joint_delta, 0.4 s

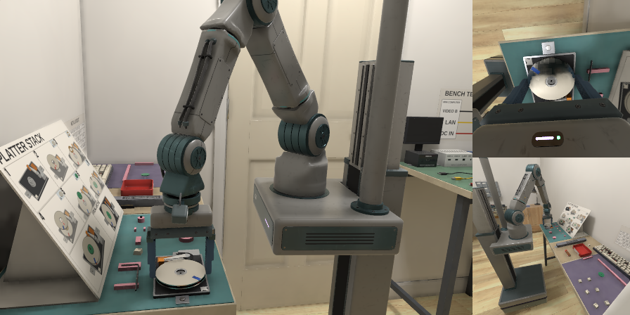R joints -41 34 6 118 -7 28 -45, 370 315 29, 0 0 -100, 99 11 0, 94. Torso joints 501. Base. Camera 336 955 391, -10 -97 -22, -100 9 4

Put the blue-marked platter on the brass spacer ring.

R500499500502500499500515 B500500500
